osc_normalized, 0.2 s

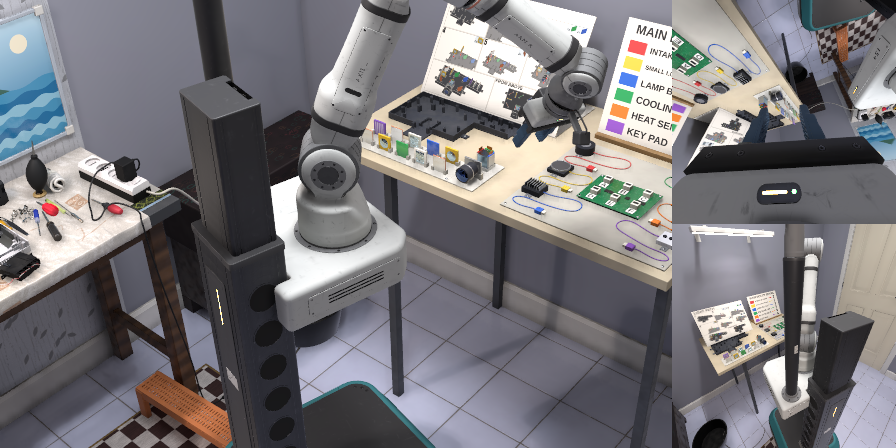R 429 -152 1046, 1 56 -83, -99 11 7, 44. Base. Camera -691 -1309 1968, 41 71 -57, 84 -54 -7

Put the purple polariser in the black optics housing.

[0.074, 0.148, -0.027, -0.116, 0.002, 0.184, 0.21, 0.000, 0.000, 0.000]
